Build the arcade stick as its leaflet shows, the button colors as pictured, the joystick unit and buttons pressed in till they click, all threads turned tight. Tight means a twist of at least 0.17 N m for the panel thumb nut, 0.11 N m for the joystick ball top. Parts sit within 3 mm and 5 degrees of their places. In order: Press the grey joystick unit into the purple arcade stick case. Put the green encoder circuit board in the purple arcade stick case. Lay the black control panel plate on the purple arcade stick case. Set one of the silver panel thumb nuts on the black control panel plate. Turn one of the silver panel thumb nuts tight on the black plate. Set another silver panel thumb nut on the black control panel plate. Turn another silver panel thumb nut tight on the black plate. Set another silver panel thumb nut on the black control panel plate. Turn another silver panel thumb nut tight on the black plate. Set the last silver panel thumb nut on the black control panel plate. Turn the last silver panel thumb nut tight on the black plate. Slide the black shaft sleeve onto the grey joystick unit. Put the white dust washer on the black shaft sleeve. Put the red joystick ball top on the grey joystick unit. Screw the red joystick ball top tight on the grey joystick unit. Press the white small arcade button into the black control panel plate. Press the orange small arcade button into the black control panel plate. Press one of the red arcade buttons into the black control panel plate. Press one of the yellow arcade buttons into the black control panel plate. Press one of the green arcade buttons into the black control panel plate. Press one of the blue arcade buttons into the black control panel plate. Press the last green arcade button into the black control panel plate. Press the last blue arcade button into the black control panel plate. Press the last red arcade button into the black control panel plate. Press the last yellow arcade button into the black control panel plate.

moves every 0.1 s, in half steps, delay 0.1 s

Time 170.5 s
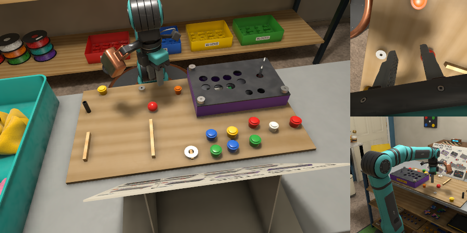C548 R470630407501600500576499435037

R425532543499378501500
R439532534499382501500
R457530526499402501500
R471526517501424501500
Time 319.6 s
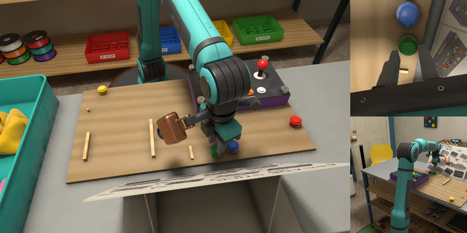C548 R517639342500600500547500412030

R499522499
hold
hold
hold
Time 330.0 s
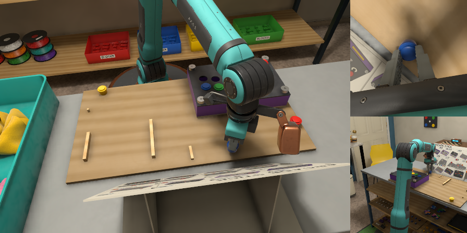C548 R530640346500600500536500593023

R503436532500532500500
R504428561500542500500
R506428585500548500500
R506434609500550500500
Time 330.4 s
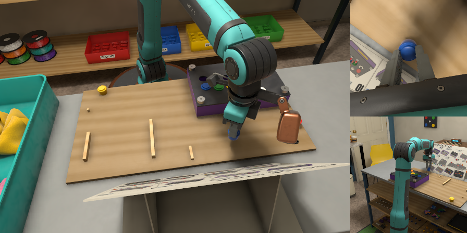C548 R530629354500600500554500584023

R508442621500552500500
R508454630501552499500
R507462634503554500500
R507472637503554500500
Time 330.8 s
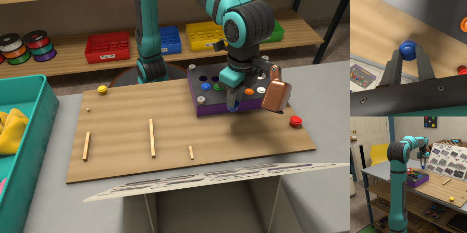C548 R532621374500600499575500566023

R509480638501554501500
R509490636500552500500
R508500630500552500500
R505512613501552499500
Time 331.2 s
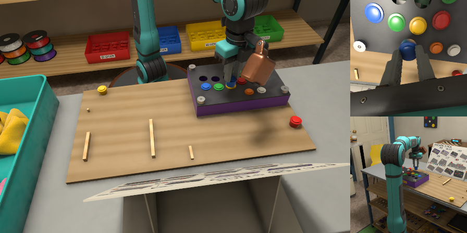C548 R533618396500600499591501541023

R505522592501552499500
R504530564503544500500
R503532538503534500500
R501524520501522501500
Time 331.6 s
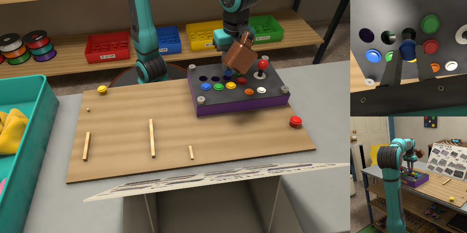C548 R534622409500600500599500517023

hold
R499506501500504500500
hold
hold
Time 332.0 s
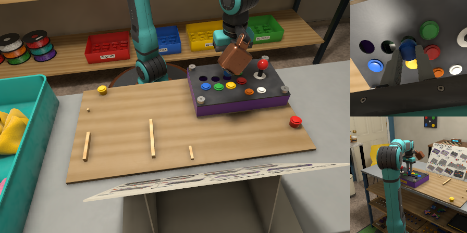C548 R534623410500600500599500512023

hold
hold
hold
R498500496
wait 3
R500512497
R500522497
R500532497
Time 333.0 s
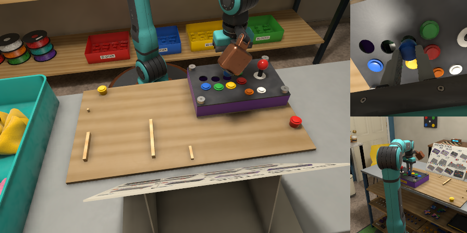C548 R534624410500600500599500512023

R499536499
R499536499
R499538499
R500536497
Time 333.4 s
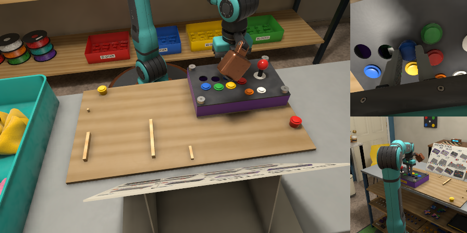C548 R534629410500600500599500512023

R500534497
R500524497
hold
R500512497
R500504497
R500500497
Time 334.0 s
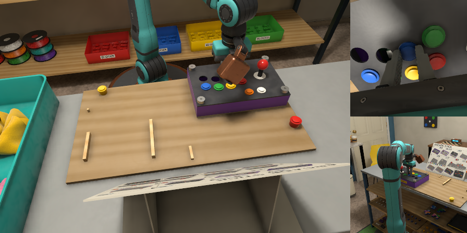C548 R534632410500600500599500512023

R500496497
R500494497
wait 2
R500494497499500499510
R500494497499500499507
hold
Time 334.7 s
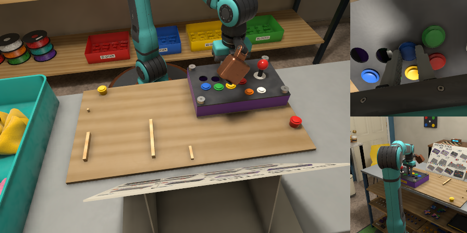C548 R534631410500600500599500512030

hold
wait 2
R501488496
R504476493
R518466481
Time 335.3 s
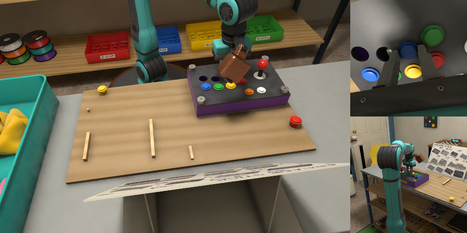C548 R534630410500600499599500512030

R532464465
R556470445
R575476427
R588488416
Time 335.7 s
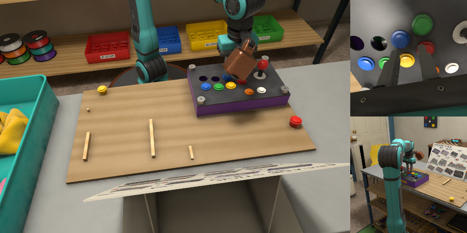C548 R539625406500600499599500512030

R595498408
R599506404
R599514404
R599522404
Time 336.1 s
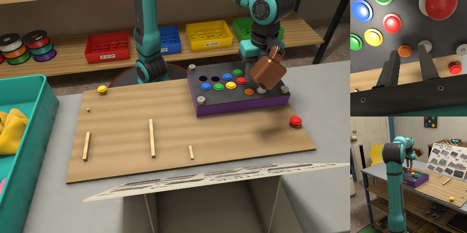C548 R553623392500600500599500512030

R598528405
R595534408
R588540416
R576546429
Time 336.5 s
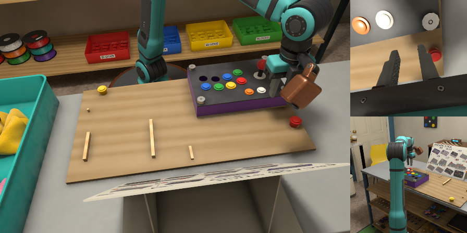C548 R570627376500600500599500512030

R560548444
R539546460
R523538475
R511528485
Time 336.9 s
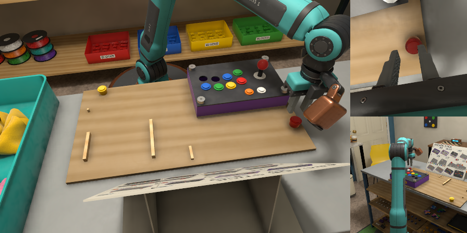C548 R580634367500600500599500512030

hold
hold
hold
hold
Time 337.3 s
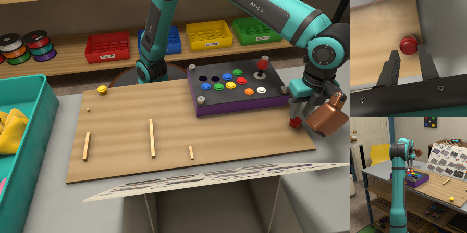C548 R581637366500600500599500512030

R499514499
R500524500
R501530499
R500528497
R500520497
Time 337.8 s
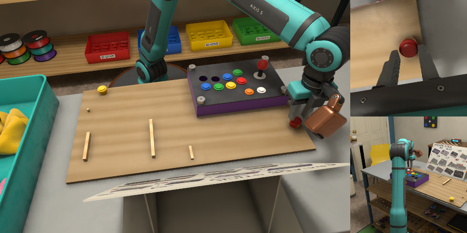C548 R581640366500600500599500512030

hold
hold
hold
hold
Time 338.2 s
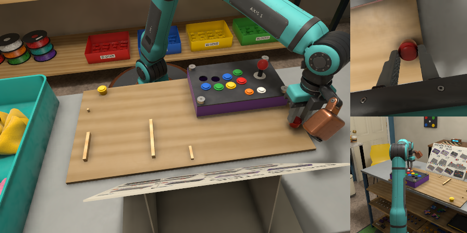C548 R581642366500600499599500512030

R500502497501500501481
hold
hold
hold
hold
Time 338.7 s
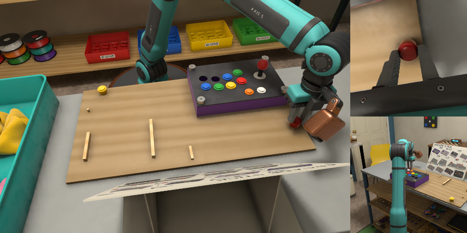C548 R581641366499600500599501512024

hold
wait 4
R497488497
R496472499
R490450505
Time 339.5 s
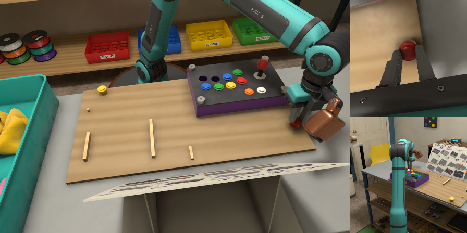C548 R581641366500600500599500512023

R482434511
R463422526
R442418539
R422426556
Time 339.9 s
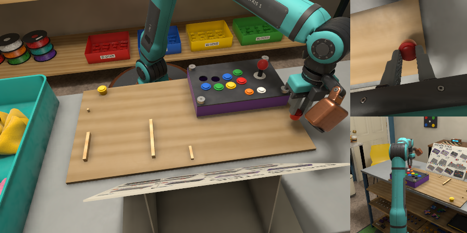C548 R578630369500600500599500512023

R407436566
R398452572
R391464577
R390476578
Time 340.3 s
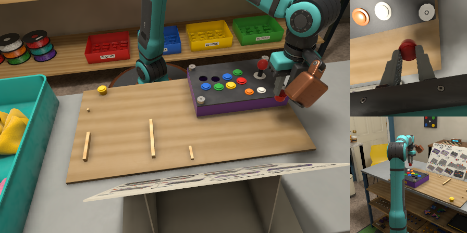C548 R563620380500600500599500512023

R386484580
R387494581
R386502580
R390508578
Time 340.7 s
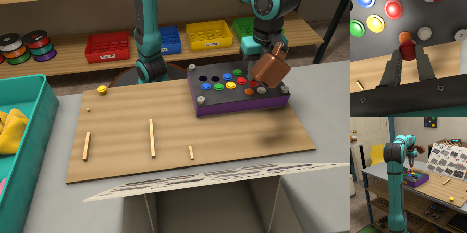C548 R546618392500600500599500512023

R397514574
R411520565
R426524551
R445528536
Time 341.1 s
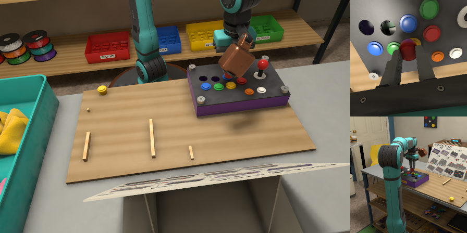C548 R530620404500600500599500512023

R463526523
R478520512
hold
hold
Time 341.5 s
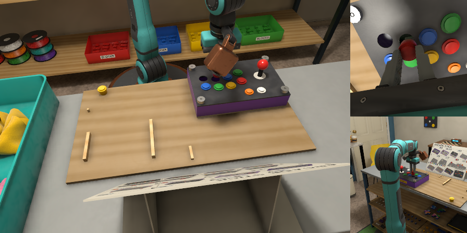C548 R524623408500600500599500512023

hold
hold
R500512497
R500522497
R500532497
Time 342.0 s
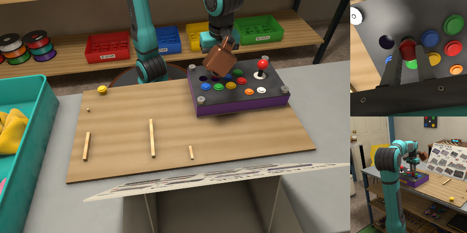C548 R524624409500600500599500512023

R500536497
R499536499
R499536499
R500538497
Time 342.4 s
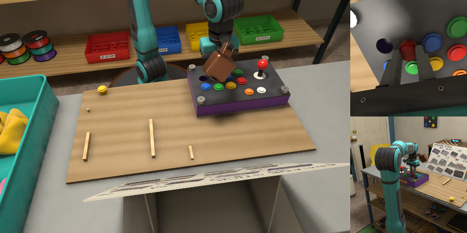C548 R524629409499600500599501512023

R500534497
R500526497
R500518497
R500512497
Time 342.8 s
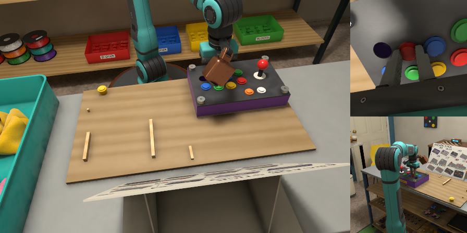C548 R524632409499600500599501512023

R500504497
R500498497
R500494497
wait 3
R500494497500500497510
R500494497500500497507
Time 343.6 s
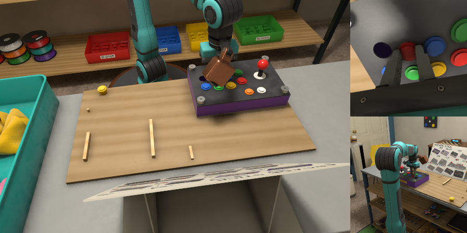C548 R524632409499600500599501512033

hold
hold
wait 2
R496488499
R489476498
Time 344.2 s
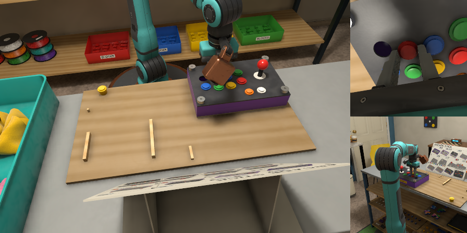C548 R524631409500600500599500512030

R467468500
R443468500
R414474502
R390482502
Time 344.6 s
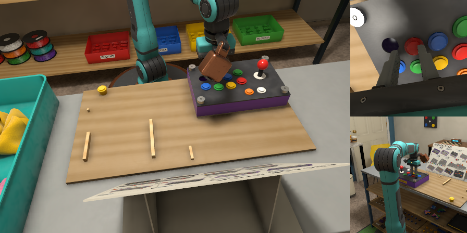C548 R520627409500600500599500512030

R373490503
R364496503
R359502503
R356506503
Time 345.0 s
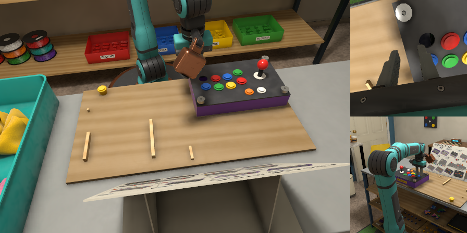C548 R499624410501600500599499512030

R356510503
R356512503
R356516503
R354516505
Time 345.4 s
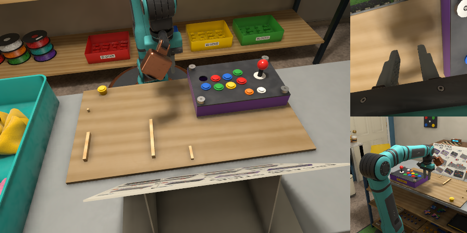C548 R477625410501600500599499512030

R354518505
R357520505
R357524505
R359526503
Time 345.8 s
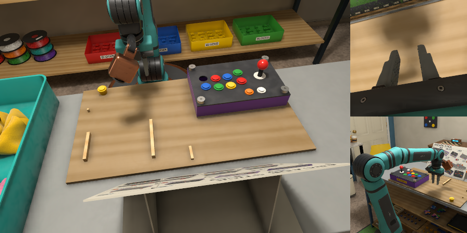C548 R457627411501600500599499512030

R361528503
R367530503
R383530504
R401532501
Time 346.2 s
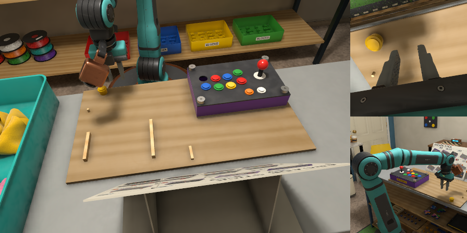C548 R433632412501600500599499512030

R426530500
R449528499
R472520498
hold
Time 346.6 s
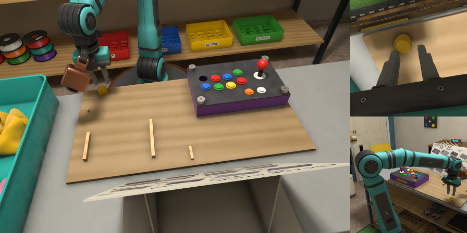C548 R422636413501600500599499512030

hold
hold
hold
R499514499
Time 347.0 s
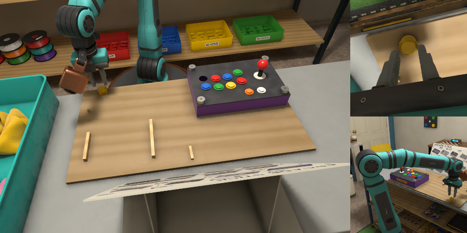C548 R421637413500600500599500512030

R499524499
R499530499
R498528496
R498520496
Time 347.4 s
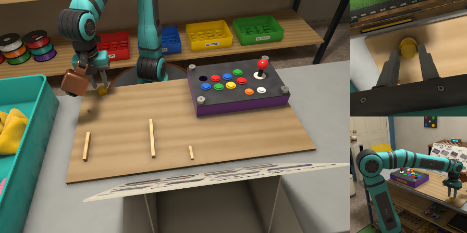C548 R421640413500600500599500512030

hold
hold
hold
hold
R499502499500500500481
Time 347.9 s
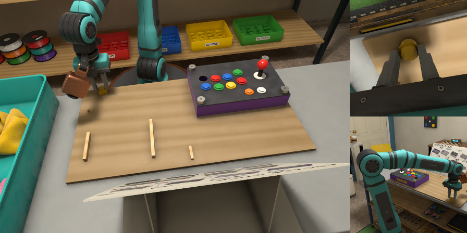C548 R421642413500600500599500512030

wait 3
R500502497
hold
hold
R503488497
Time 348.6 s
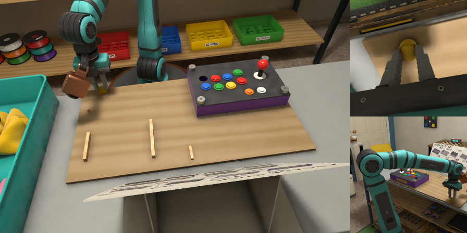C548 R421642413500600500599500512023

R508474497
R530462497
R552456496
R582454494
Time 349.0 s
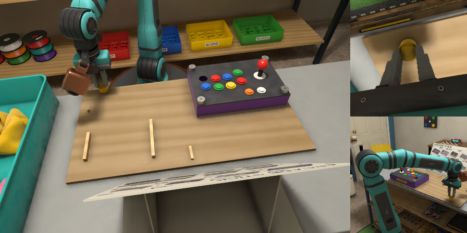C548 R423638413500600500599500512023

R606454494
R623458493
R633462494
R638466494
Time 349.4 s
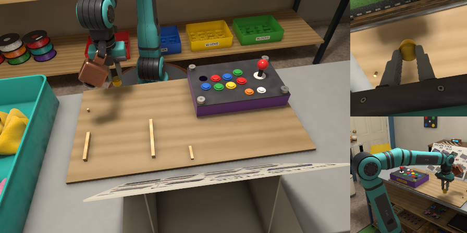C548 R442629412499600500599501512023

R640470496
R641474494
R643476493
R643480493
